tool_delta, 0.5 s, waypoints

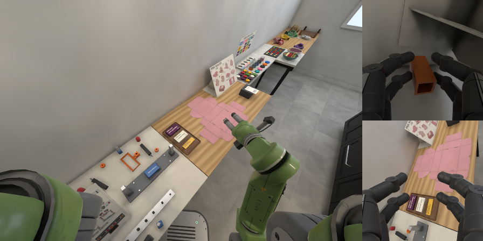R 229 419 333, 6 50 87, 77 53 -36, 45, tips 19 -30 147, 18 30 147, -18 30 147, -18 -30 146. L -674 758 -126, 26 89 -38, 81 -41 -42, 24, tips 19 20 146, 18 -20 146, -18 -23 148, -18 21 147. Base. Camera 1667, 0 77 64, 100 0 0

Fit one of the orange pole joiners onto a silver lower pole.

R500500500500500500501t500500500i500500500m500500500r500500500 L504500494499500500501t500500500i500500500m500513495r500491497 B500500500
